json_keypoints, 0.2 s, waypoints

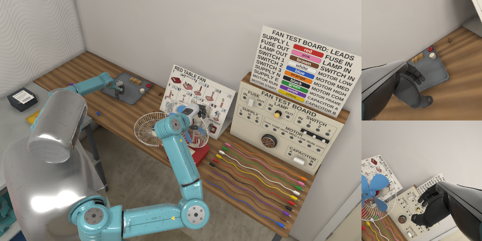R 548 -87 470, 53 1 -85, 76 45 47, 34, tips 15 23 125, 21 71 125, 4 71 126. L 514 646 85, 0 -1 -100, -73 -68 0, 44, tips 15 -17 124, 21 -76 125, 4 -76 125. Base. Camera 32 -704 1281, 40 58 -71, 83 -56 2
{"right": {"points": [485.4, -88.1, 571.7, 528.1, -98.9, 456.9, 568.8, -74.8, 482.4], "thumb": [15.3, 22.6, 124.6], "index": [21.4, 71.2, 125.2], "middle": [3.6, 71.3, 125.7]}, "left": {"points": [514.2, 646.7, 204.9, 491.1, 624.2, 85.0, 537.7, 667.9, 84.8], "thumb": [15.0, -17.4, 124.3], "index": [21.0, -76.3, 125.4], "middle": [4.1, -76.1, 125.2]}, "base": [0.0, 0.0, 0.000]}

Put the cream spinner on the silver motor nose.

{"right": {"points": [485.3, -88.0, 571.7, 527.9, -98.9, 456.9, 568.8, -74.7, 482.4], "thumb": [15.4, 22.5, 124.7]}, "left": {"points": [514.0, 646.3, 204.9, 490.5, 624.3, 84.9, 537.4, 668.3, 84.9], "thumb": [15.1, -17.1, 124.3], "index": [21.0, -76.5, 125.4], "middle": [4.1, -76.3, 125.3]}, "base": [1.1, 3.0, -0.003]}
